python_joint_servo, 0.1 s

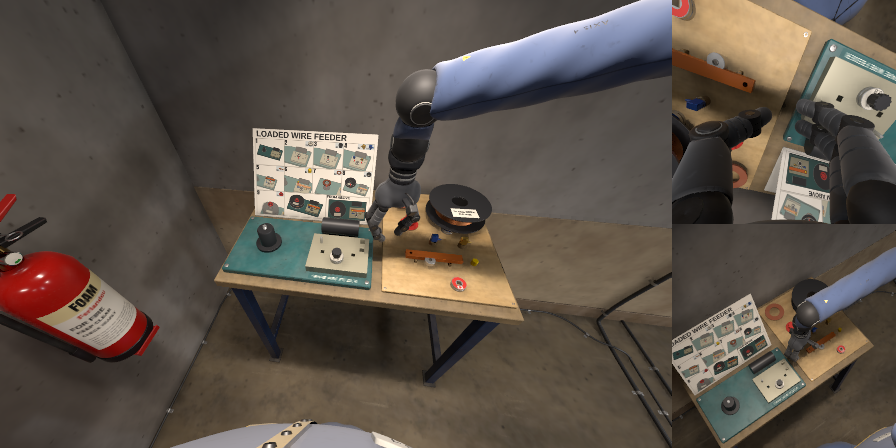R joints 116 27 -115 121 -67 14 73, 631 -69 107, -1 1 -100, -30 95 1, 31, tips 0 -28 176, 15 25 178, -15 27 178. Torso joints 606. Camera 137 7 614, 70 11 -71, 15 -99 0
arm.servo_j([2.030, 0.479, -2.013, 2.110, -1.170, 0.244, 1.280])
arm.gripper.move(0.031)
arm.move_thumb(0.000, -0.028, 0.176)
arm.move_index(0.015, 0.025, 0.178)
arm.move_middle(-0.015, 0.027, 0.178)
torso.move(0.606)

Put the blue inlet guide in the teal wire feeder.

arm.servo_j([2.046, 0.558, -2.064, 2.080, -1.181, 0.245, 1.153])
arm.gripper.move(0.030)
arm.move_thumb(0.000, -0.027, 0.176)
arm.move_middle(-0.015, 0.026, 0.178)
torso.move(0.605)
